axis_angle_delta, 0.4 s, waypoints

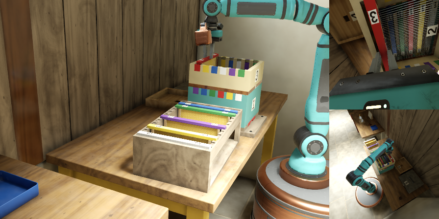R 604 14 316, 0 0 -100, -92 38 0, 19. Camera 674 1708 609, 7 -94 -32, -100 -9 3

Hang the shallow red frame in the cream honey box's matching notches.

position: 0.0 0.0 -0.6; gripper: 0.0
